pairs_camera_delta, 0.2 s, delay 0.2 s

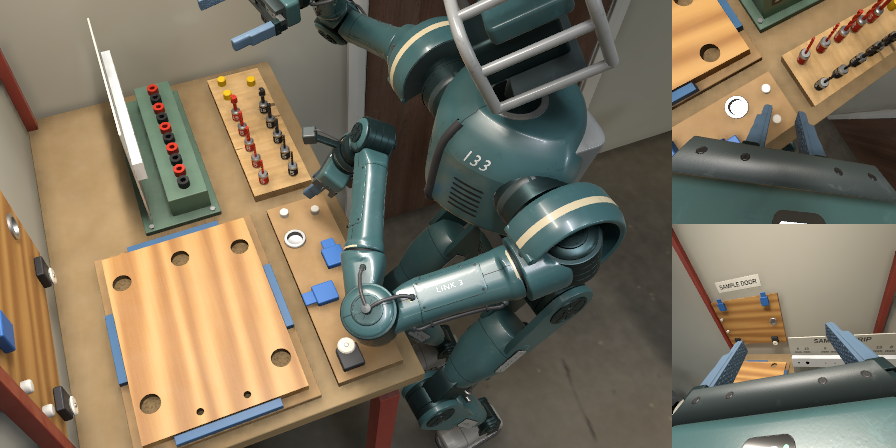R -189 -335 1122, -84 48 -27, -55 -69 47, 110. L -41 -76 1302, -49 32 81, 40 -74 54, 34. Base. Camera 1079, 0 -60 -80

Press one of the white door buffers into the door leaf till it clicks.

R: position x=+0 y=+0 z=+0 | L: position x=-1 y=+6 z=+6 rotation rx=+0.0 ry=-0.4 rz=+0.1
